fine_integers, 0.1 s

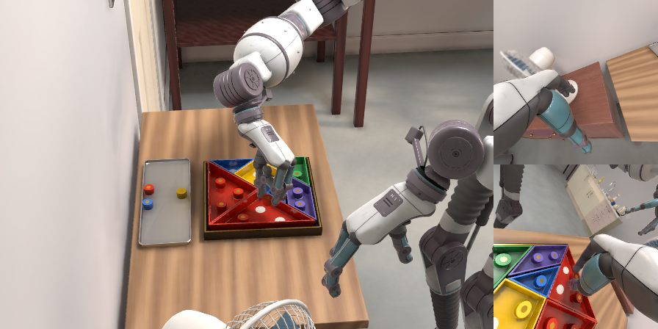R 570 -115 72, 21 13 -97, -35 94 5, 6, tips 21 40 153, 24 78 155, 9 54 84. L 591 317 247, 0 0 -100, -100 0 0, 119, tips 21 13 152, 30 -130 154, 6 -130 154. Base. Camera 1117 1041 1132, -31 -73 -61, -91 40 -1
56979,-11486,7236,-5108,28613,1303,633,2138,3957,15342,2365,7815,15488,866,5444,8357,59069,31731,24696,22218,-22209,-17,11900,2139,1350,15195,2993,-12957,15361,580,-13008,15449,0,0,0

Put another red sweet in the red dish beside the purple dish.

55308,-8983,6834,-5985,28537,1481,0,2238,4466,15169,2429,7318,15363,859,5442,8342,59040,31695,24732,22216,-22211,-1,11900,2134,1347,15195,2996,-12955,15362,580,-13005,15450,6,-7,2
